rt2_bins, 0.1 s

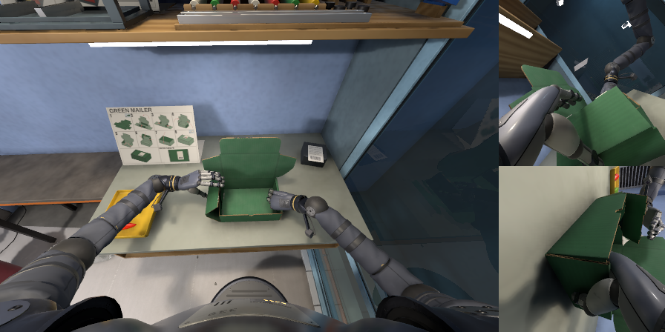R 493 -121 33, 68 -1 -73, -5 100 -6, 3, tips 16 35 124, 22 54 125, 5 54 125, -12 52 121, -28 62 109. L 487 143 121, 3 -79 -62, -3 62 -79, 96, tips 15 14 123, 21 -104 125, 4 -105 125, -12 -105 122, -28 -103 103. Base. Head 0 50. Camera 127 0 704, 64 0 -77, 0 -100 0

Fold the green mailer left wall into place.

0 128 128 128 128 128 128 255 128 128 128 128 128 128 128 128 128 128 128 128 128 128 128 128 124 129 126 128 128 62 128 119 129 128 133 129 128 130 128 128 128 128 128 128 128 128 128 128 128 128
